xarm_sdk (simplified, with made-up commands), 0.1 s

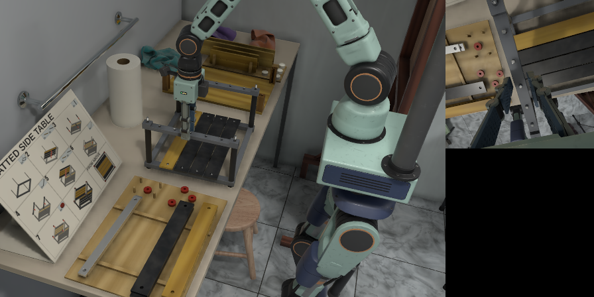R 485 -4 181, 0 1 -100, 1 -100 -1, 31. Camera 135 1094 1049, 17 -76 -63, -96 -27 7
arm.set_servo_cartesian([484.6, -3.9, 181.2, -179.7, 0.0, 0.5])
arm.set_gripper_position(191)

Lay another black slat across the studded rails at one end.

arm.set_servo_cartesian([484.0, -3.9, 181.0, -179.6, 0.1, 0.5])
